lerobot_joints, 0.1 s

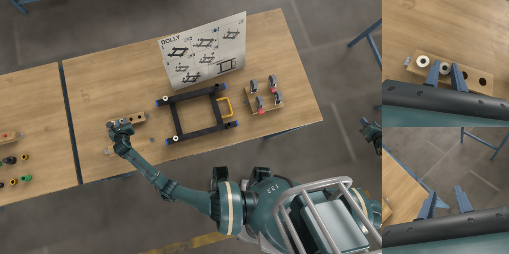R joints 83 100 -71 138 -118 75 62, 393 -421 1060, 64 -25 -73, -36 -93 0, 38. L joints 4 40 47 81 42 -69 158, 415 705 898, 68 29 -67, 39 -92 0, 23. Torso joints 387. Base. Camera 196 344 1990, 17 0 -98, 2 -100 0
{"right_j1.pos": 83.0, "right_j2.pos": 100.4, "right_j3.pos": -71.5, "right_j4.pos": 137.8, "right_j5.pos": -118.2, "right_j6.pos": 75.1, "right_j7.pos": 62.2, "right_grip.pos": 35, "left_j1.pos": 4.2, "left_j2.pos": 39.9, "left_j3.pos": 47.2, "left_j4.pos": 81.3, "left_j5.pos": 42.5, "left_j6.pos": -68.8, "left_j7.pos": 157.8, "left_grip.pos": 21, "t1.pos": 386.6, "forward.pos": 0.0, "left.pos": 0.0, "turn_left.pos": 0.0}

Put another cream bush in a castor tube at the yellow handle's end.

{"right_j1.pos": 83.0, "right_j2.pos": 100.4, "right_j3.pos": -71.5, "right_j4.pos": 137.8, "right_j5.pos": -118.2, "right_j6.pos": 75.1, "right_j7.pos": 62.2, "right_grip.pos": 35, "left_j1.pos": 4.2, "left_j2.pos": 40.1, "left_j3.pos": 47.2, "left_j4.pos": 81.6, "left_j5.pos": 42.5, "left_j6.pos": -69.2, "left_j7.pos": 158.1, "left_grip.pos": 0, "t1.pos": 386.7, "forward.pos": 0.0, "left.pos": 0.1, "turn_left.pos": 0.0}
